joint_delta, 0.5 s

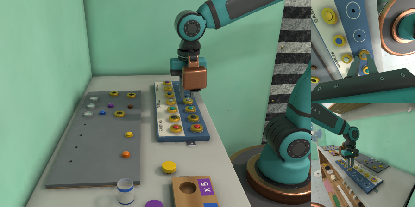R joints -12 -18 131 0 68 -89, 433 80 49, 0 0 -100, -98 -19 0, 22. Camera 401 948 414, 14 -90 -42, -99 -15 -2

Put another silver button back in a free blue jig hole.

R479595397500500507515
